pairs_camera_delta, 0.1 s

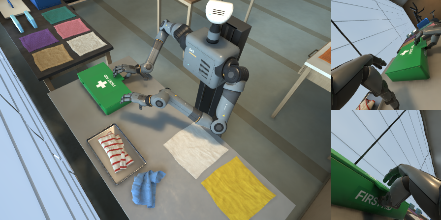R -330 -230 1457, -80 51 32, -54 -38 -75, 43, tips 17 17 123, 26 76 124, 6 77 125, -15 77 121. L -198 -42 1251, -50 39 77, 82 49 28, 96, tips 17 13 121, 29 -106 123, 6 -107 124, -18 -107 121. Base. Camera 1106, 3 -60 -80

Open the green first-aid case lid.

R: position x=+2 y=+2 z=-1 rotation rx=-0.1 ry=+0.0 rz=-0.1 grip=-1 thumb thumb_x=+0 thumb_y=+0 thumb_z=+0 index index_x=+0 index_y=+0 index_z=+0 middle middle_x=+0 middle_y=+0 middle_z=+0 ring ring_x=+0 ring_y=+0 ring_z=+0 | L: position x=-16 y=-26 z=+28 rotation rx=+0.7 ry=+1.5 rz=+7.7 thumb thumb_x=+0 thumb_y=+0 thumb_z=+1 index index_x=+0 index_y=-1 index_z=+0 middle middle_x=+0 middle_y=-1 middle_z=+0 ring ring_x=+0 ring_y=+0 ring_z=+0 | base forward=+0 left=+0 turn_left=+0.0
